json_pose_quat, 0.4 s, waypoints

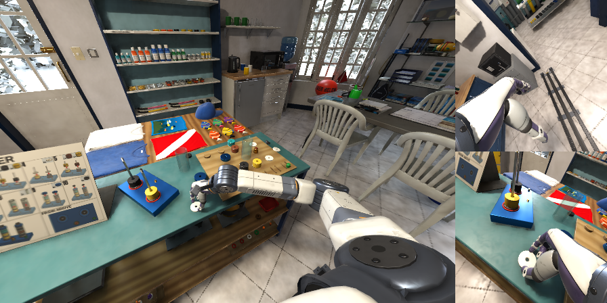R 508 -101 18, -7 32 -95, 98 21 0, 21, tips 15 22 125, 15 71 126, 6 43 74, -10 40 66, -21 39 60. L 100 731 304, 0 0 -100, 12 -99 0, 96, tips 15 12 123, 21 -106 124, 4 -106 125, -13 -107 122, -28 -104 102. Base. Head -28 37. Camera 127 -41 556, 71 -38 -60, -47 -88 0
{"right": {"position": [0.508, -0.101, 0.018], "rotation": [0.129, -0.621, -0.766, -0.103], "gripper": 0.021, "thumb": [0.015, 0.022, 0.125], "index": [0.015, 0.071, 0.126], "middle": [0.006, 0.043, 0.074], "ring": [-0.010, 0.040, 0.066], "little": [-0.021, 0.039, 0.060]}, "left": {"position": [0.100, 0.731, 0.304], "rotation": [0.000, 0.998, 0.062, -0.002], "gripper": 0.096, "thumb": [0.015, 0.012, 0.123], "index": [0.021, -0.106, 0.124], "middle": [0.004, -0.106, 0.125], "ring": [-0.013, -0.107, 0.122], "little": [-0.028, -0.104, 0.102]}, "base": [0.000, 0.000, 0.000], "head": [-0.491, 0.642]}

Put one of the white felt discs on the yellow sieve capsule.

{"right": {"position": [0.507, -0.101, 0.017], "gripper": 0.001, "thumb": [0.015, 0.032, 0.123], "index": [0.016, 0.058, 0.123], "middle": [0.006, 0.043, 0.071], "ring": [-0.010, 0.040, 0.063], "little": [-0.021, 0.039, 0.057]}}
